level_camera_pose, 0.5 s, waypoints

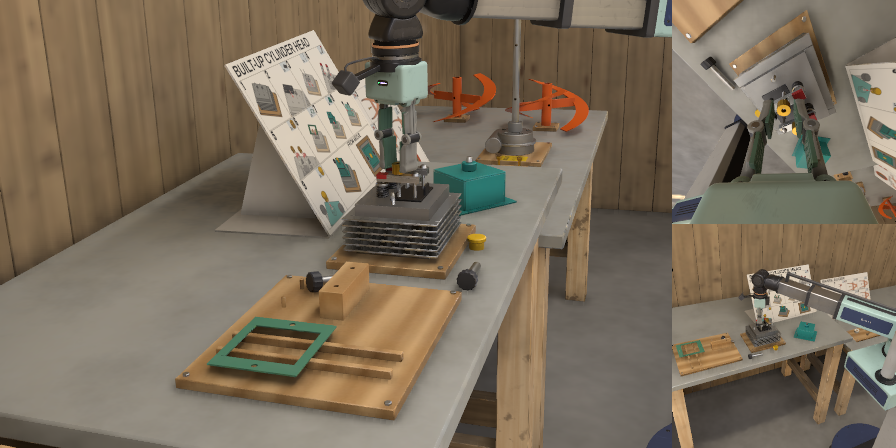R 73 316 1214, 0 100 0, -69 0 73, 25. Base. Camera 446, -1 32 95, 100 4 0
R518579553500600500431500573025 B500500500

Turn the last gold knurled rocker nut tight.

R518579554500600500408500461025 B500499500
